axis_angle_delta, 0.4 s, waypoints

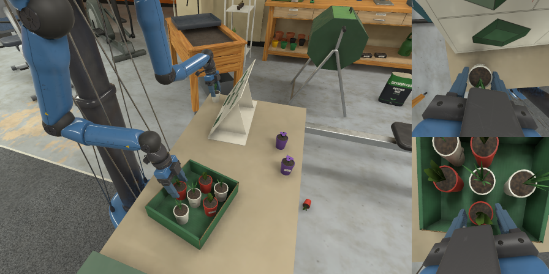R 343 -181 861, 37 2 -93, 4 -100 0, 66. L 245 533 858, 27 -6 -96, -22 -98 0, 52. Base. Camera 646 -645 1573, -28 70 -65, 93 35 -3

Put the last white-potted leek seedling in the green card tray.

right position: 0.1 0.0 4.5; gripper: 7.8
left position: 1.5 -3.3 4.2; rotation: -0.30 0.55 -0.78 2.6; gripper: 5.0
base: 0.0 0.0 0.0
